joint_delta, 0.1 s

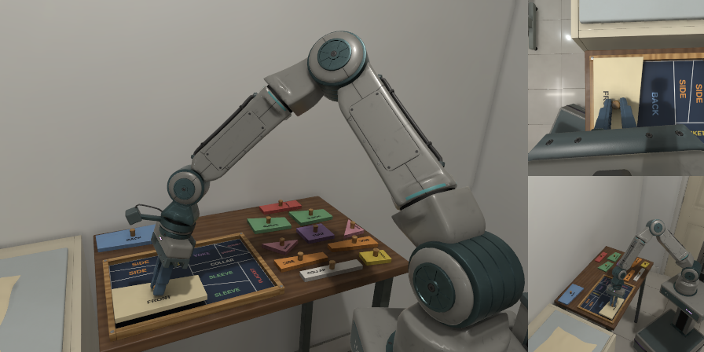R joints 63 44 46 109 -29 28 -33, 551 -196 59, 30 16 -94, 47 -88 0, 14. Torso joints 506. Base. Camera 340 449 554, 0 -93 -36, -100 -1 2

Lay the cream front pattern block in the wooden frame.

R498505495500497494500486 B500500500
